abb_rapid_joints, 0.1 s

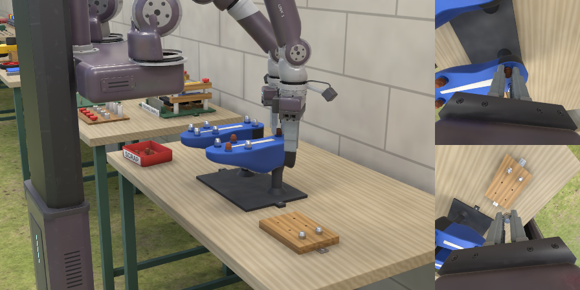R joints 22 8 71 81 1 19 -159, 348 -305 233, 0 1 -100, -71 -71 -1, 16. L joints -30 52 47 38 0 43 -85, 486 -56 192, 0 -1 -100, 91 -42 0, 16. Torso joints 927. Base. Camera -439 -1363 641, 46 84 -30, 87 -49 -1
T_ROB_R: MoveAbsJ [22.2,8.4,71.4,81.0,1.5,19.2,-158.6], vmax, fine, tool0;
T_ROB_R: g_MoveTo 16.1;
T_ROB_L: MoveAbsJ [-29.7,52.0,46.7,38.0,0.5,43.0,-85.4], vmax, fine, tool0;
T_ROB_L: g_MoveTo 15.8;
Set_torso [927.4];
Set_base [0.0,0.0,0.0];

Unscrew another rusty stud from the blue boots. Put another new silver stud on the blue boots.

T_ROB_R: MoveAbsJ [22.3,8.8,70.5,81.8,1.5,18.9,-158.7], vmax, fine, tool0;
T_ROB_R: g_MoveTo 11.9;
T_ROB_L: MoveAbsJ [-29.8,51.4,48.4,36.5,0.3,43.3,-54.7], vmax, fine, tool0;
T_ROB_L: g_MoveTo 0.0;
Set_base [0.1,0.1,0.0];
